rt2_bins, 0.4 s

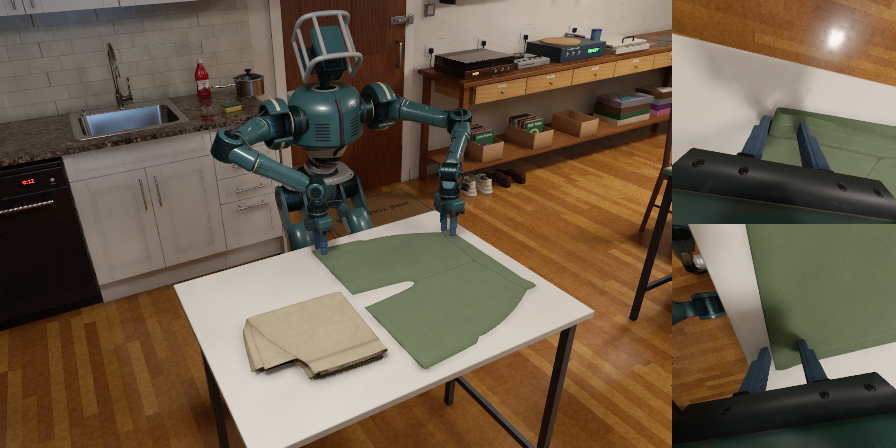R 425 -221 815, 7 0 -100, 100 2 7, 38. L 533 209 819, 8 0 -100, 100 0 8, 39. Base. Camera 1829 -826 1722, -80 38 -47, 44 90 -3

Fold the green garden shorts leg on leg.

0 128 128 125 128 128 128 166 129 128 123 128 128 128 166 128 128 128
